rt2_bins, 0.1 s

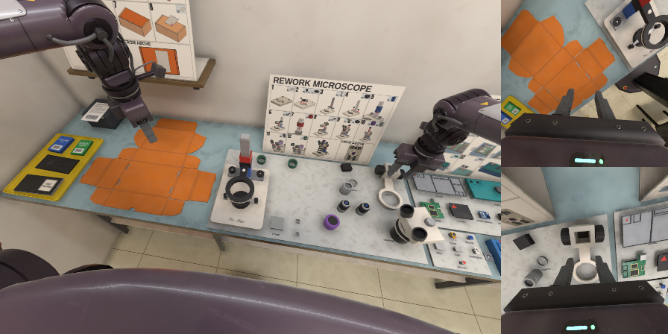R 583 -420 86, 0 0 -100, -10 -99 0, 41. L 474 349 265, 0 0 -100, -71 -70 0, 40. Base. Camera 127 12 673, 56 9 -82, 16 -99 0

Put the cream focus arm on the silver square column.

0 128 128 122 128 128 128 160 128 128 128 128 128 128 163 128 128 128
